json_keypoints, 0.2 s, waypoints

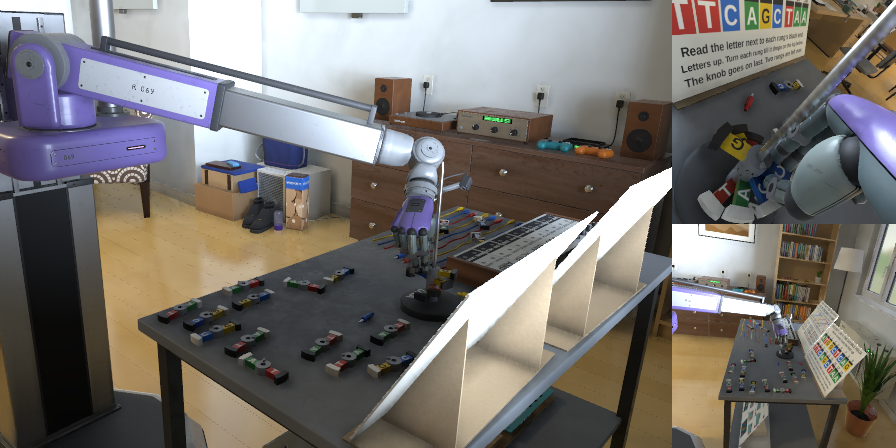R 732 363 87, 14 -1 -99, 29 -95 5, 10, tips 16 35 122, 24 61 123, 7 60 123, -8 29 64, -17 31 56. Base. Camera 1295 -597 525, -60 74 -31, 77 64 3
{"arm": {"points": [715.8, 364.4, 205.8, 727.6, 377.5, 86.1, 736.5, 348.5, 87.7], "thumb": [15.6, 35.1, 121.6], "index": [23.8, 60.7, 122.5], "middle": [6.6, 60.3, 122.6], "ring": [-7.9, 28.7, 64.3], "little": [-17.4, 31.0, 56.4]}, "base": [0.0, 0.0, 0.000]}

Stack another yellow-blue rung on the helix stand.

{"arm": {"points": [715.5, 364.1, 206.4, 726.9, 377.7, 86.7, 736.1, 347.5, 88.3], "thumb": [15.7, 34.1, 121.6], "index": [23.8, 61.7, 122.5], "middle": [6.4, 60.5, 122.0], "ring": [-8.8, 28.7, 64.1], "little": [-16.4, 31.0, 56.4]}, "base": [0.0, -0.1, 0.000]}
